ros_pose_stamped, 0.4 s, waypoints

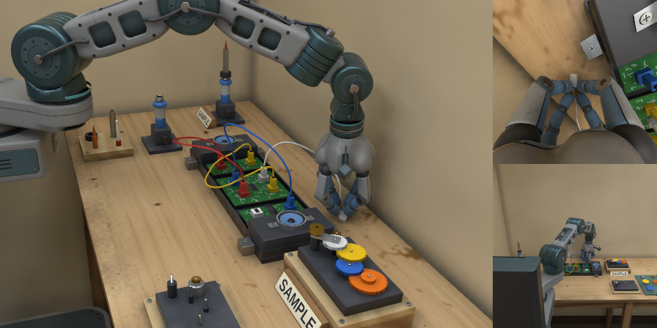R 680 -297 804, 10 7 -99, -29 96 4, 16, tips 0 -18 158, 18 0 157, 0 18 157, -18 0 157. Base. Camera 181 -1133 1359, 30 84 -45, 94 -33 3
pose: {position: {x: 0.6802, y: -0.2970, z: 0.8042}, orientation: {x: -0.146, y: 0.987, z: 0.028, w: 0.053}}
gripper: {position: 0.0163}
thumb: {thumb_x: 0.0000, thumb_y: -0.0177, thumb_z: 0.1577}
index: {index_x: 0.0184, index_y: 0.0000, index_z: 0.1574}
middle: {middle_x: 0.0000, middle_y: 0.0176, middle_z: 0.1573}
ring: {ring_x: -0.0179, ring_y: 0.0000, ring_z: 0.1573}
base: {forward: 0.0000, left: 0.0000, turn_left: 0.000}

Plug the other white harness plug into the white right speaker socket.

pose: {position: {x: 0.6802, y: -0.2969, z: 0.8035}, orientation: {x: -0.146, y: 0.987, z: 0.028, w: 0.053}}
gripper: {position: 0.0193}
thumb: {thumb_x: 0.0000, thumb_y: -0.0209, thumb_z: 0.1576}
index: {index_x: 0.0204, index_y: 0.0000, index_z: 0.1574}
middle: {middle_x: 0.0000, middle_y: 0.0198, middle_z: 0.1573}
ring: {ring_x: -0.0198, ring_y: 0.0000, ring_z: 0.1573}
